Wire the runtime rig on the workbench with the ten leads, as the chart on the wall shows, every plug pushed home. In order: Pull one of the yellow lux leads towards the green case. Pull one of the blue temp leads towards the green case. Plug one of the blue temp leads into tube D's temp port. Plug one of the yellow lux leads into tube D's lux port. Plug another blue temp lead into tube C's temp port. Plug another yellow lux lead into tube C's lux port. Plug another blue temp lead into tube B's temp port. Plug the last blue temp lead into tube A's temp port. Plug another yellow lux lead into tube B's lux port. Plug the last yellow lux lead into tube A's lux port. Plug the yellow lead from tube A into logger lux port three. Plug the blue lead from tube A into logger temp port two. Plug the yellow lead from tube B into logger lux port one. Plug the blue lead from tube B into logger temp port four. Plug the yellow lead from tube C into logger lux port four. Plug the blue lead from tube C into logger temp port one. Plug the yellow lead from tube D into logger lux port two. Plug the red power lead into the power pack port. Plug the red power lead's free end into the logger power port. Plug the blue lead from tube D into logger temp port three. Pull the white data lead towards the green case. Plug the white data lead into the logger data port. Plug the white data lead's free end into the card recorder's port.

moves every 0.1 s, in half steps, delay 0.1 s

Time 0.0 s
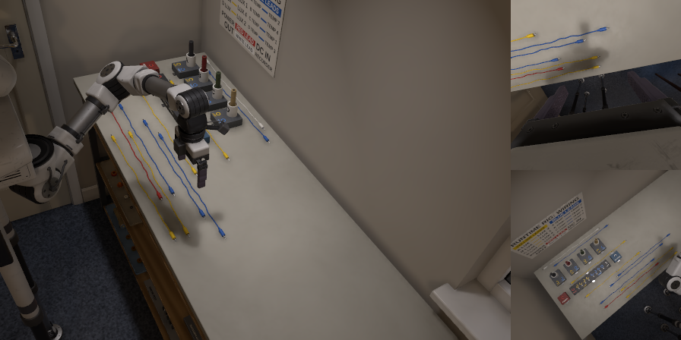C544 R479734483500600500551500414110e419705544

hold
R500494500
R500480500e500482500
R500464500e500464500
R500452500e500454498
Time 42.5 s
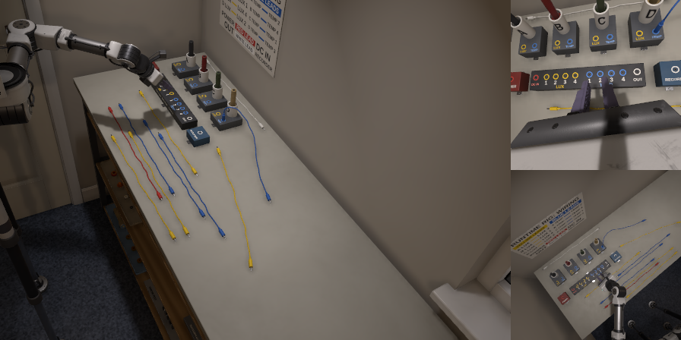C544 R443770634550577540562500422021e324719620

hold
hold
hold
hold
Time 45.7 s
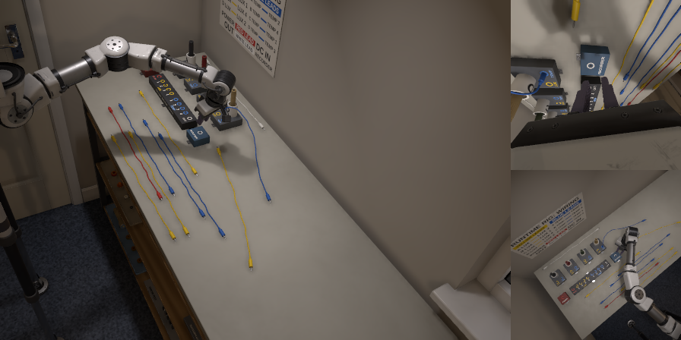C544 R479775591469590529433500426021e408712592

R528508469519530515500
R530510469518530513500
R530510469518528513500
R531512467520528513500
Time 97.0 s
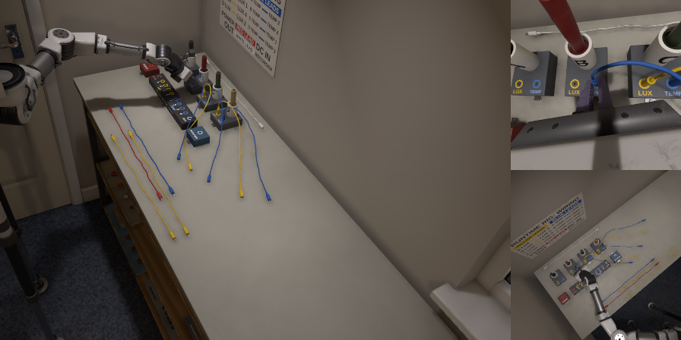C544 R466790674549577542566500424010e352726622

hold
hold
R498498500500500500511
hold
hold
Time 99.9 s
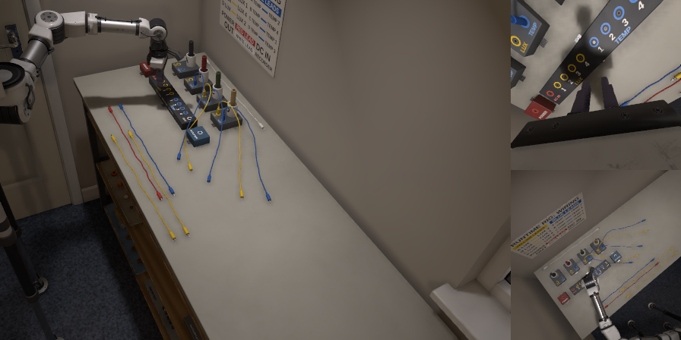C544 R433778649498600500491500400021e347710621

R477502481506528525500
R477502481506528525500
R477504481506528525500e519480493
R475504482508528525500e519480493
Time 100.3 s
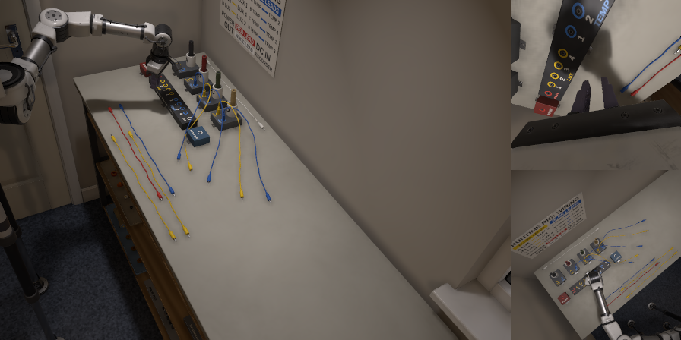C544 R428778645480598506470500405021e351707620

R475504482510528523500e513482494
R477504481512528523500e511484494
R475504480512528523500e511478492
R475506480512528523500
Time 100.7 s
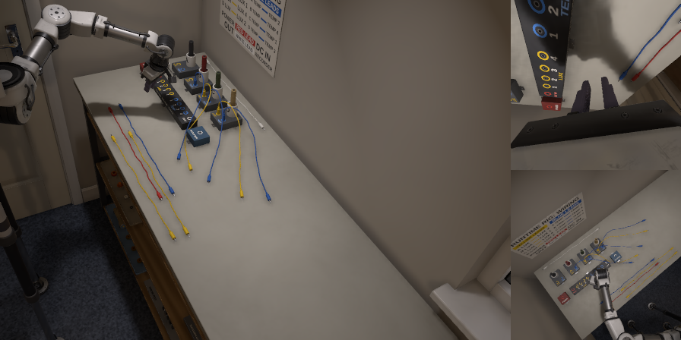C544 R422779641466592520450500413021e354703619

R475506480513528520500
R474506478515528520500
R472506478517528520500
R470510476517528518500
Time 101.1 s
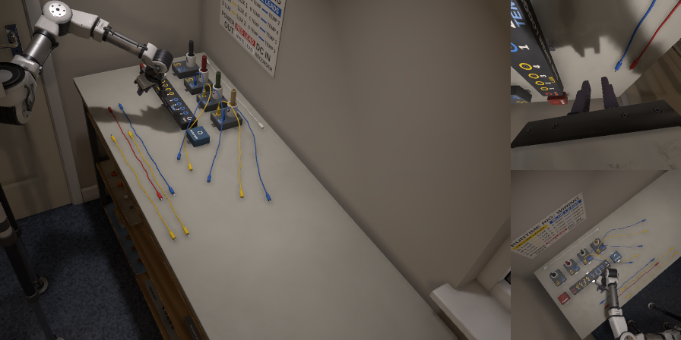C544 R416780636459583538433500426021e356699617

R468512475519528517500
R464512473519526517500e509478491
R459516472521526515500
R457522472520526513500
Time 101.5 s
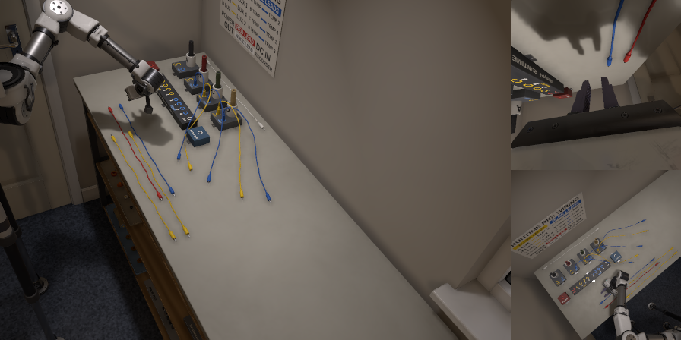C544 R409783631459571558419500442021e357695616

R458534478511516508500
R464538489
R477526495
R494508499500500500500
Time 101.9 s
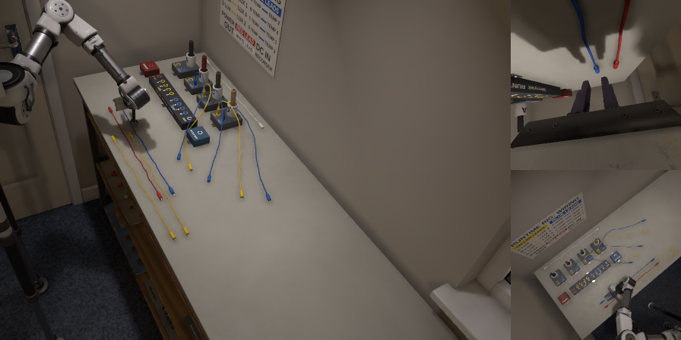C544 R400790627462564566413500450021e357696616

hold
hold
R487514522e474524512
R474528544e456536519
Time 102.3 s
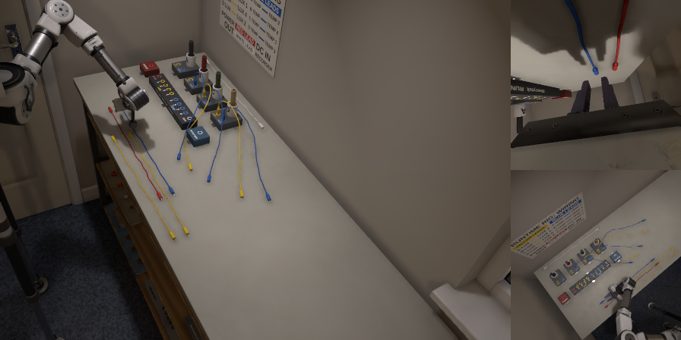C544 R400790627462564567413500451021e357697616

R474534544e468528513
R483530531500502500500e483518507
R489526518
R495518509
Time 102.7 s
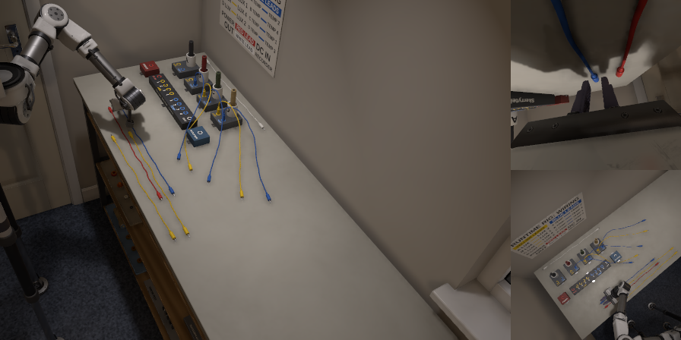C544 R395797635462564567413500451021e350703619

R498510502
hold
hold
R500502500500500500479
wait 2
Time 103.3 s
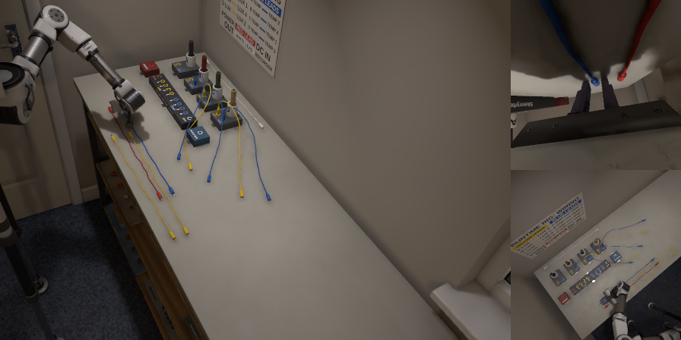C544 R395799636462564567413500451021e350704620

hold
hold
hold
hold
hold
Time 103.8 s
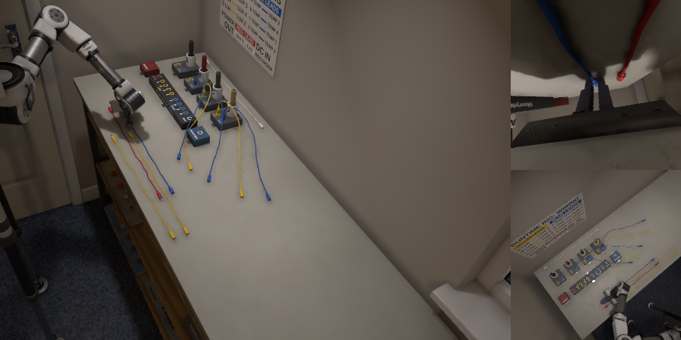C544 R395799636462564567413500451010e350705620

R500478502
R501450504498498498500
R498426510493490495500
R495418517487482492500e442470493
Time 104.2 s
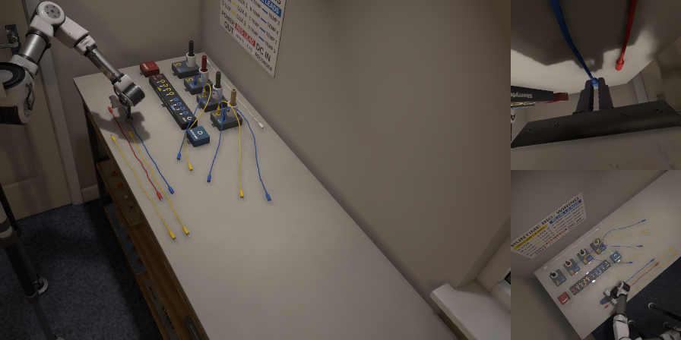C544 R395792637462565565414500450010e348701619

R494424527482476489500e439490497
R493438535482472487500e451490495
R493454544481470485500
R493466548483472482500
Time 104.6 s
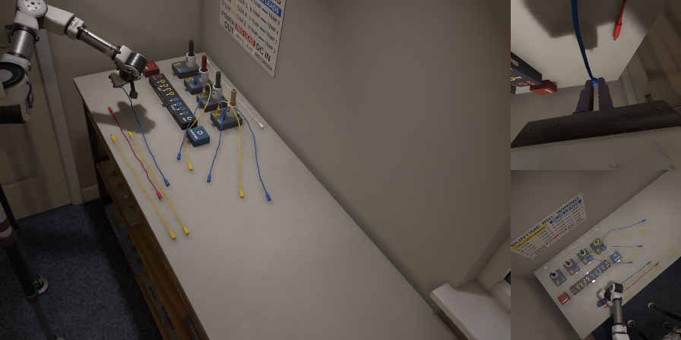C544 R394776643458577549425500434010e336696617

R491478550483472482500
R491488550485472482500
R495496549487472480500
R497500549487472480500
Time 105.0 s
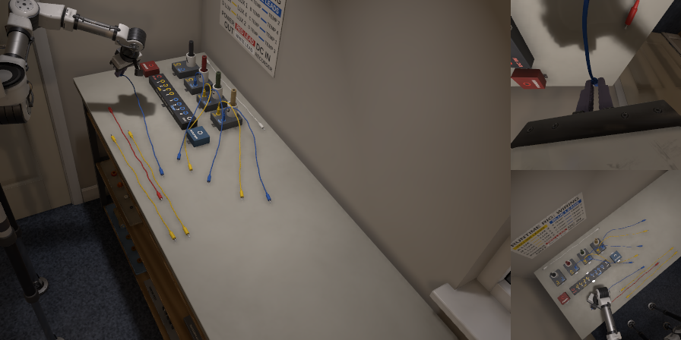C544 R392772654460587529441500420010e330698617

R503500548487470480500e499522506
R511500545488470477500e501522506
R516500540490472477500e503522506
R518502538492472477500
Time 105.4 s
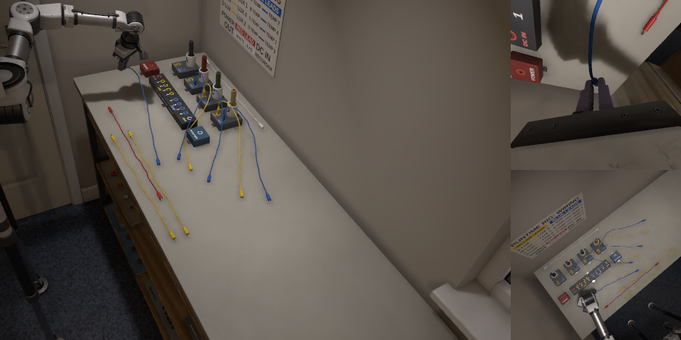C544 R393772664471595512460499408010e329703619

R524500537494472477500
R526500535494472477500
R529500532496472474500
R531500530498472474500
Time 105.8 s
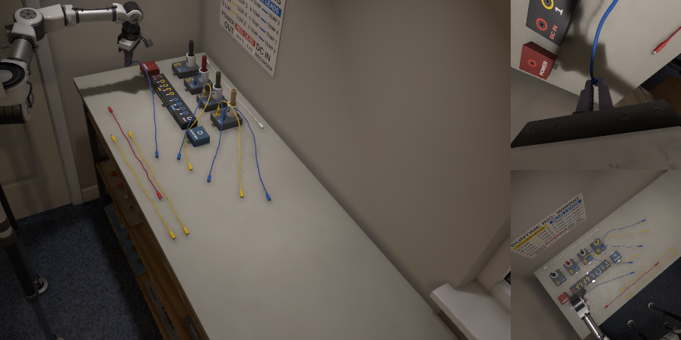C544 R399772672486599502481500402010e331709620

R533498527498472476500
R535500527498472476500e504512501
R536500527500470476500
R536500525502470475500
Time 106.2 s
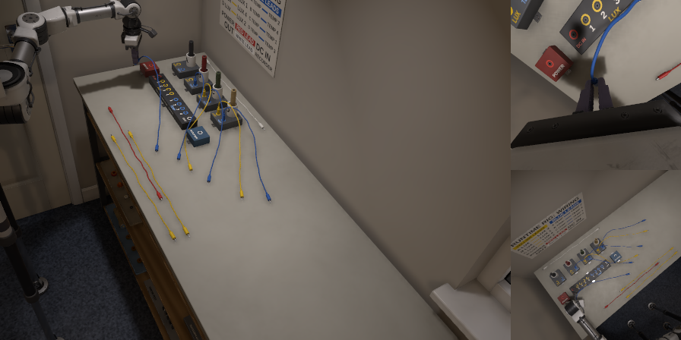C544 R406772678504600500502500400010e332713621

R536498525504472475500
R538498524506472475500
R540500524506472475500
R544498524506472475500e496510501
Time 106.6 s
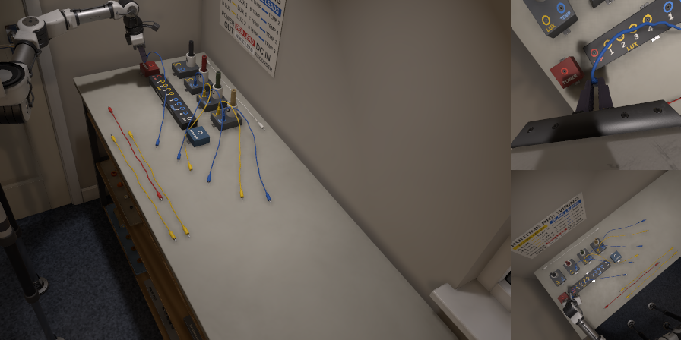C544 R414772683522597506524500403010e332717622

R546498523509472476500
R546498523510472476500
R548500525510470476500
R551500529513470478500
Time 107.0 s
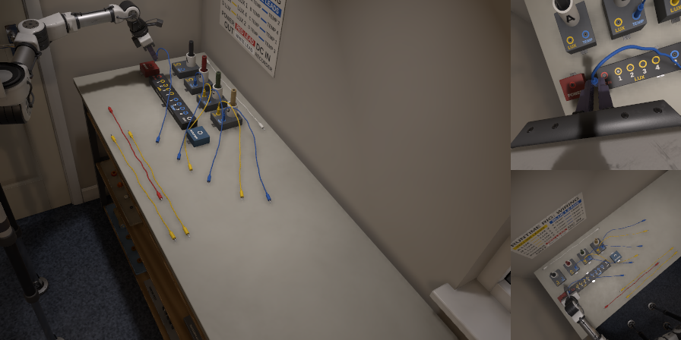C544 R424772688537591518544500410010e331720622

R557500530515472479500e516506502
R559502531515472479500e525504502
R568506536515472479500e541506502
R573516541516474483500e559516501
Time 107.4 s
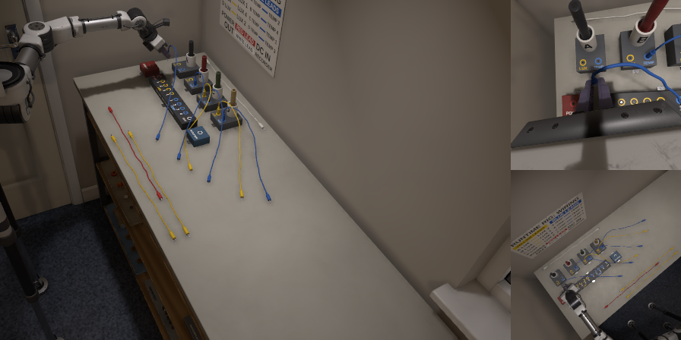C544 R437772695544582536563500422010e335721622

R562534537511484490500e565522500
R544550526
R523546515
R509534505
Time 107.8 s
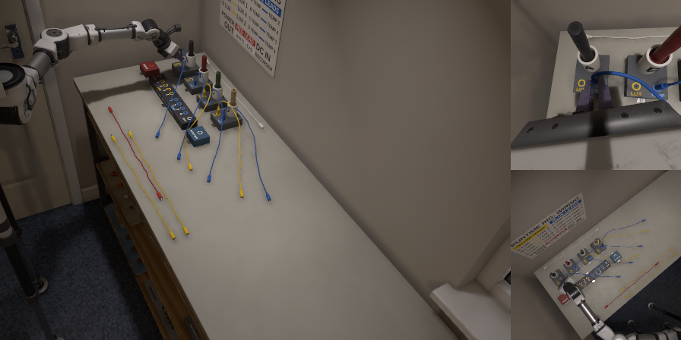C544 R449780701546577544570500429010e348726622

R500516502
hold
hold
hold
hold
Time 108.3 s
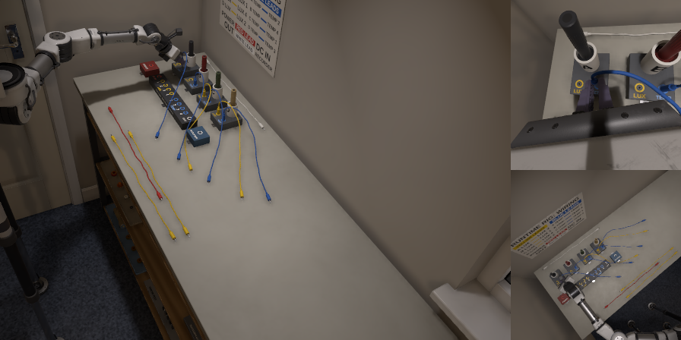C544 R450783702545577545570500429010e350729622

R500508500
R500514500
R502514500
R502508502
R500508500
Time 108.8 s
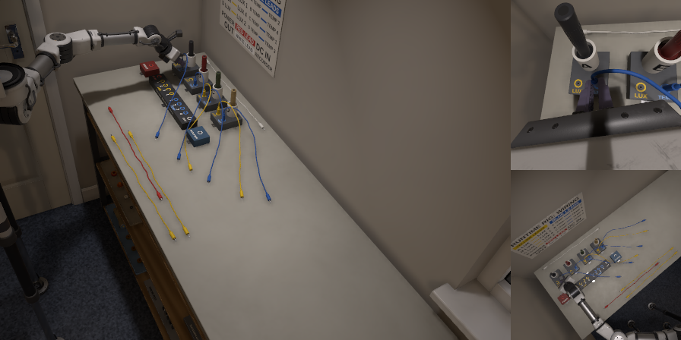C544 R450786702545577545570500429010e350730622

R500508500
R500510500
R500508500
hold
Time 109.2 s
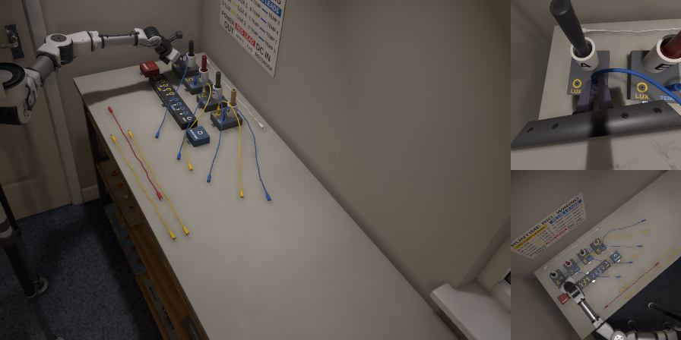C544 R450787702546577545570500429010e351731622

R500506500
hold
hold
R498514500
R498524498498500500500
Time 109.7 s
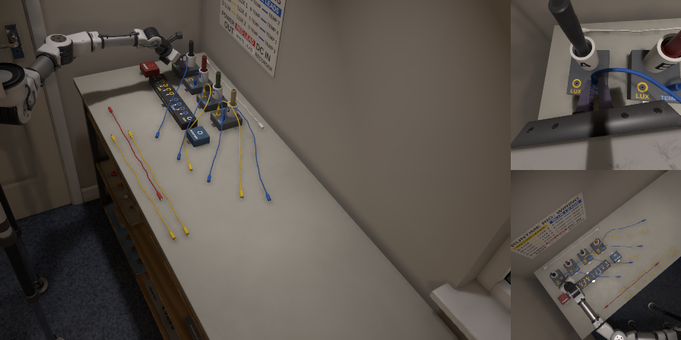C544 R450787702546577545570500429010e351731622

R498530498
R498530498
hold
hold
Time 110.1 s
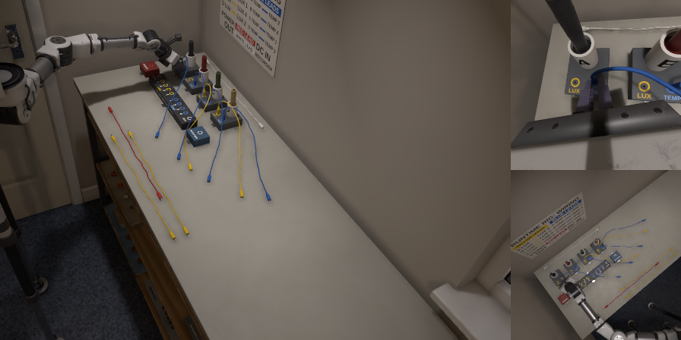C544 R450790702547576545570500429010e350733622

R498514498
R500508500
R500504500
R500500500
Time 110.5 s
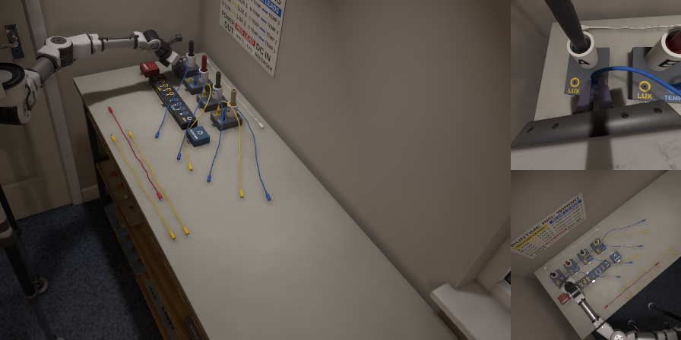C544 R450790702546576545570500429010e350733622

hold
hold
R500500500500500500511
hold
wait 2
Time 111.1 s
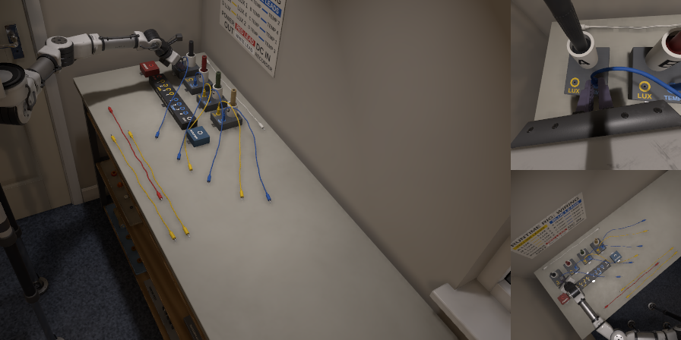C544 R450790702546577544570500429010e351733622

hold
hold
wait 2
R488482490e483478505
R476462475
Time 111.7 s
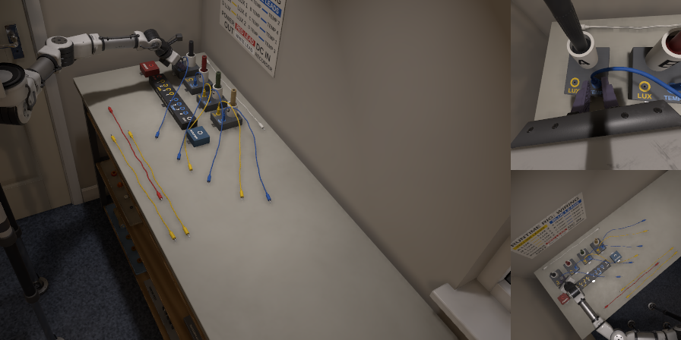C544 R450790702546577544570500429021e351733622

R459442460
R451440445498502502500
R457456430493510507500e431460496
R469482418486522514500e450468493
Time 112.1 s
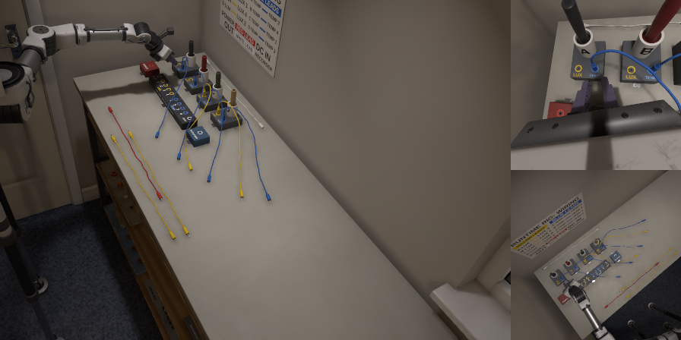C544 R441778692545578544569500428021e337725623

R478496420485528519500
R481500428485530521500
R484502436485530521500
R487502439485530523500
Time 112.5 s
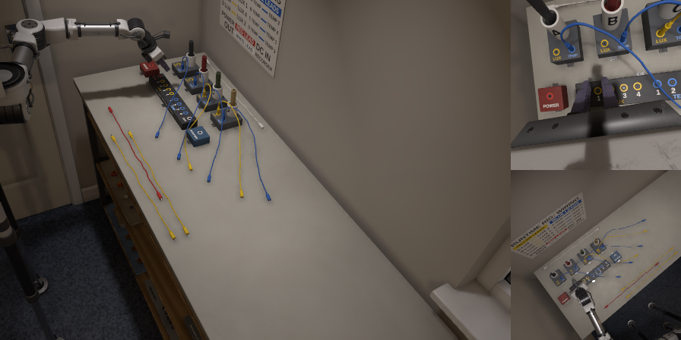C544 R436777675541587526553501415021e329719622

R489502443488530524500
R490502447488530524500e518482499
R490502449490530524500
R490502451491528524500
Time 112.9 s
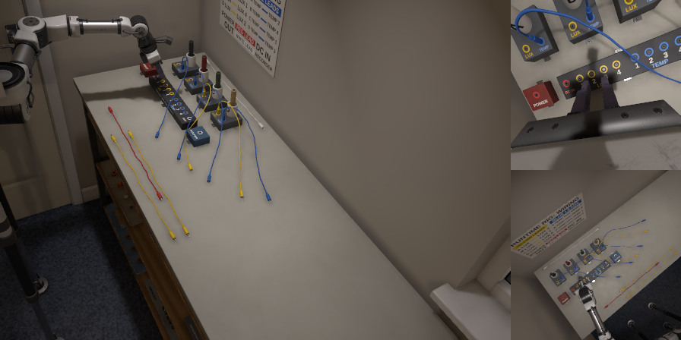C544 R433777663529595510533500406021e331717622

R491504453493528523500
R491502455494530525500
R491502455496530525500
R491502455498528525500e530478497
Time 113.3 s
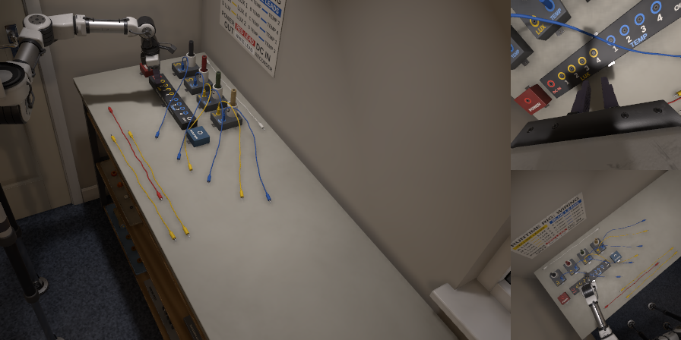C544 R431778653513599501512500401021e337714622

R491502457500528526500
R493502457500528526500
R493504457502528524500
R491504457504528524500
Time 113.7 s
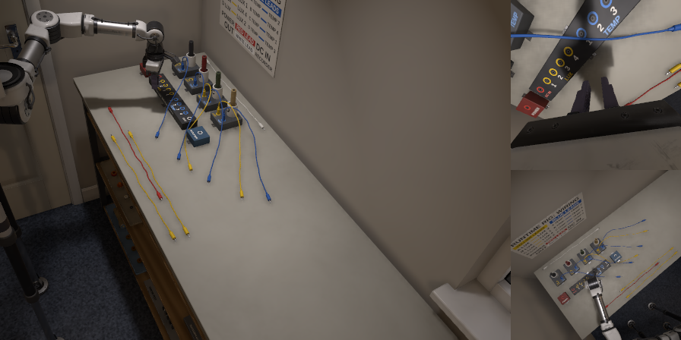C544 R429778643494600501490500400021e344710621

R493502457504528526500
R493502457506530525500
R493504455508530523500e533476491
R493502455508528523500
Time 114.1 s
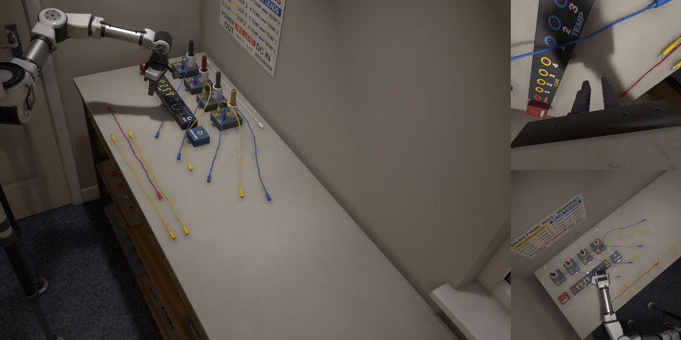C544 R427779634477597508468500405021e351707620

R493502455510528523500
R495504454512528523500
R493506453512528523500
R492504451512528523500
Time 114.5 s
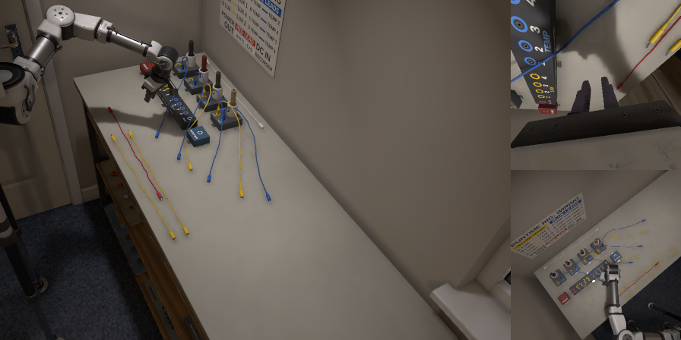C544 R425780624464591522449501414021e358703618

R492504449513528520500
R494506446515528518500e542484483
R492508445517528518500e548484481
R491508441517528518500
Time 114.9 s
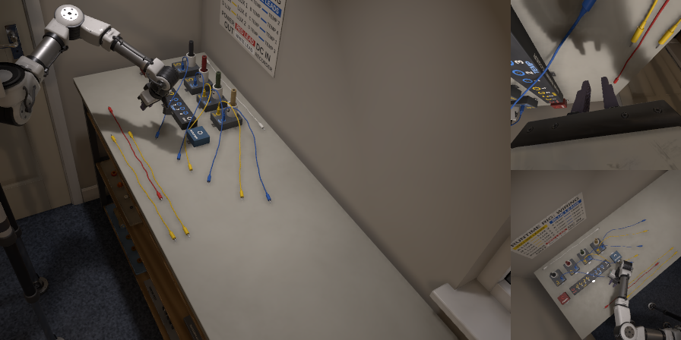C544 R424781613458581540431500427021e366700615

R490510435519530517500
R487514429519528517500
R486518421516524514500
R483524418514520510500e568514467
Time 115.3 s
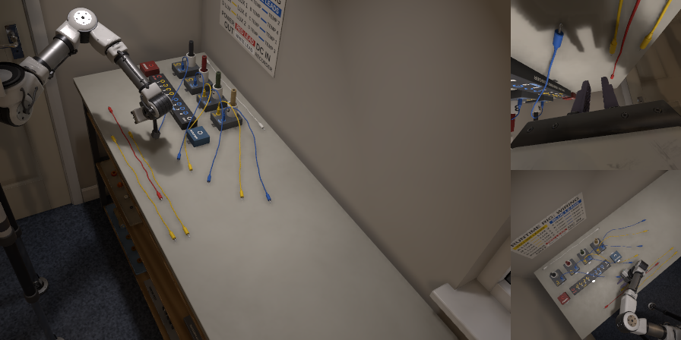C544 R421783598459569560417500444021e378700610

R481532432509512507500e560506467
R483534456e542496471
R491522479500500500500
R497508494
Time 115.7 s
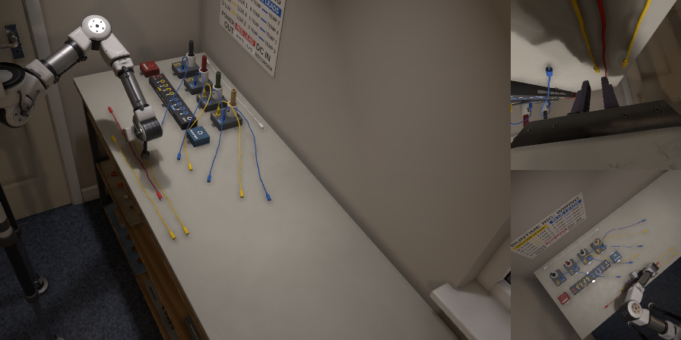C544 R417790585462564567413500450021e390701604

hold
hold
R487514522
R474526542500502500500
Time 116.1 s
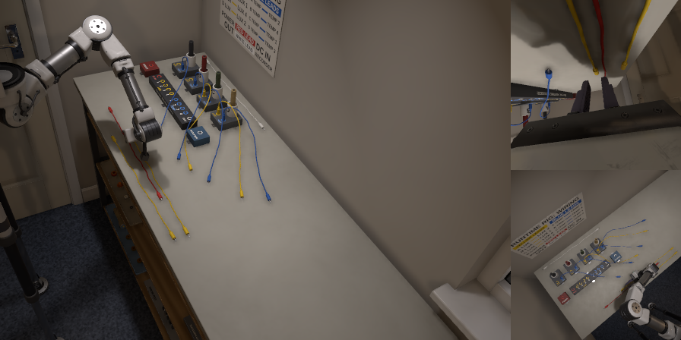C544 R417790586462564567413500450021e391701603

R474532542
R481532533
R491526520
R495518509e500504502
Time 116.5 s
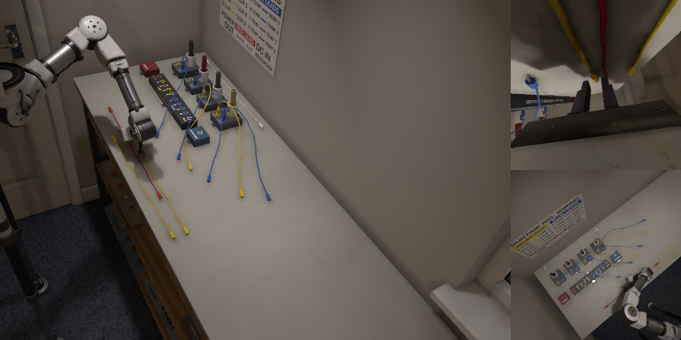C544 R412797594462564567413500451021e386704607

R498508502
hold
hold
hold
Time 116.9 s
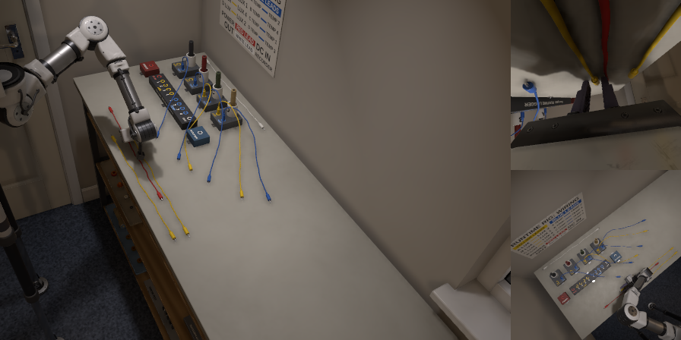C544 R412798594462564567413500451021e386704607

hold
R498506502500500500479
hold
hold
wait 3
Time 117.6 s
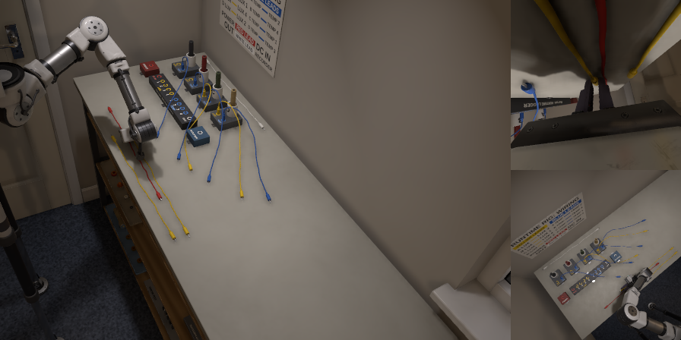C544 R411798594462563567413499451011e386704607

hold
hold
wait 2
R503480504
R501454508497500496500
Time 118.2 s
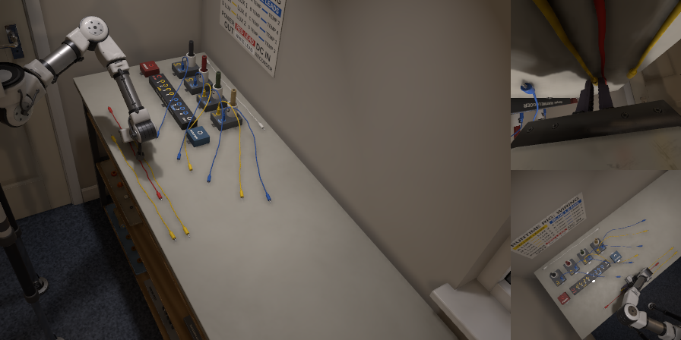C544 R411798594461563567413499451010e386704607

R497428519493492495500
R493412531489484494500e426428507
R489422546484478490500e404452521
R486440557482474487500e394486533
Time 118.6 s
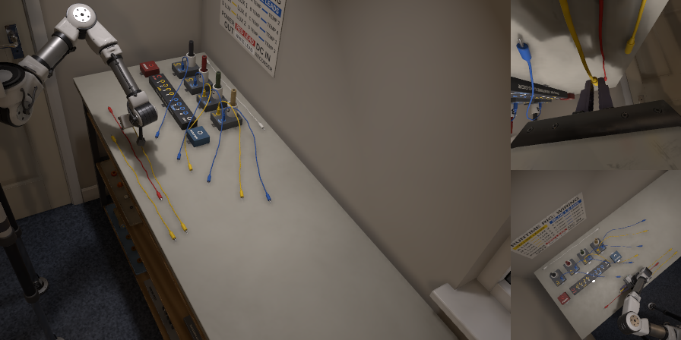C544 R411784598461568562416500446010e375693609

R486458565481470485500
R486472565481470483500
R487482563483472482500
R487490561485472482500
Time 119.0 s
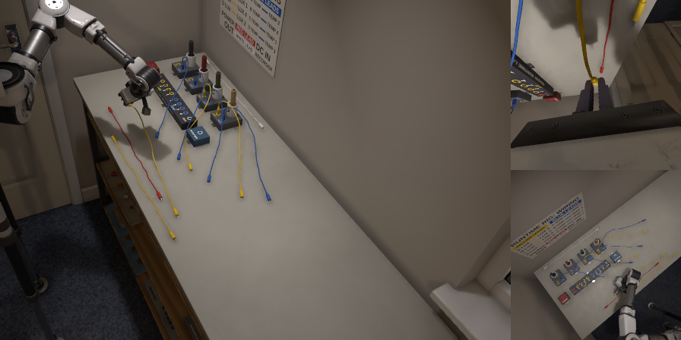C544 R408774611458581542429500429010e354691614

R487494559485472480500
R488498556487472480500e442514507
R490500554489470479500e448512504
R492502554488470477500e452516503
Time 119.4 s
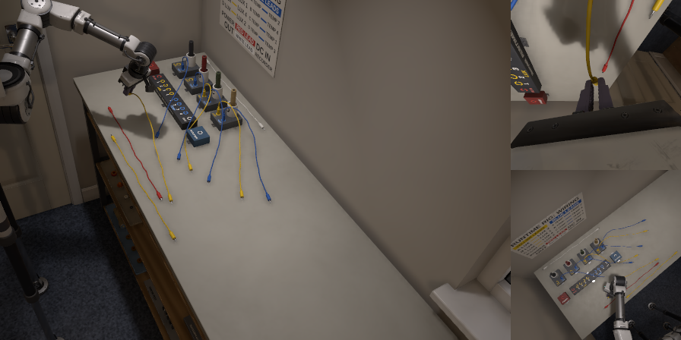C544 R406772624463590523446500416010e340693616

R496502553488472477500
R500502553490472477500
R506500552492472477500
R512500549494472475500
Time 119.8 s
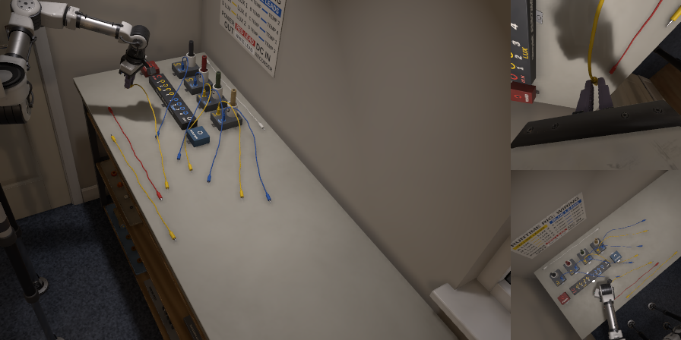C544 R405773636476597509466500406010e331698617

R515500546496470474500
R519502546496470476500e482520503
R523500545498472476500e488520504
R527500542500472474500e488520504
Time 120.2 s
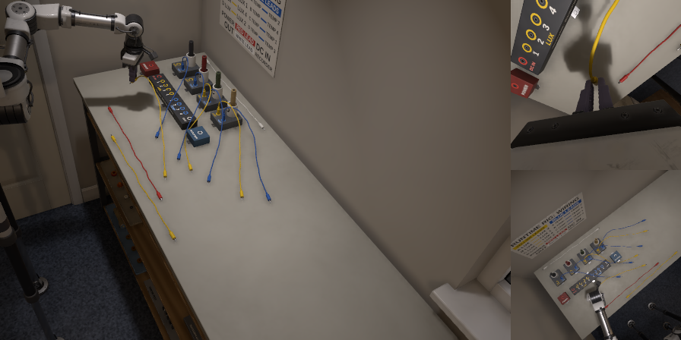C544 R408773646493600501487500401010e326703618

R530500540500472474500e488518502
R534498537500472474500
R538498537504470475500
R540500536504470475500
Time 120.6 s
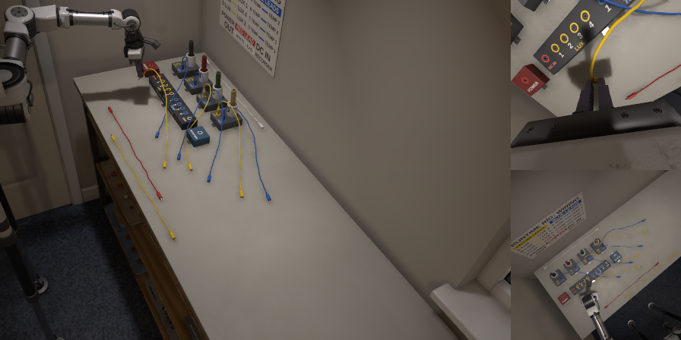C544 R415773655512599501509500400010e325708619

R542498534506472475500
R546498533508472474500e500510502
R550498533509472476500
R552498533509472476500
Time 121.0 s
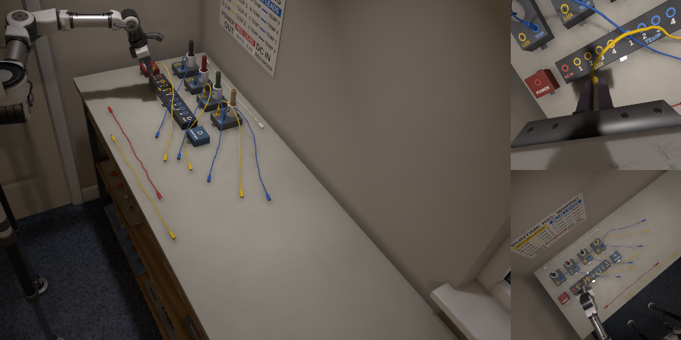C544 R424772663529595509531500405010e324711620

R557498532510472476500
R562498533513470478500e527500504
R566498534515470479500
R573498537515472479500
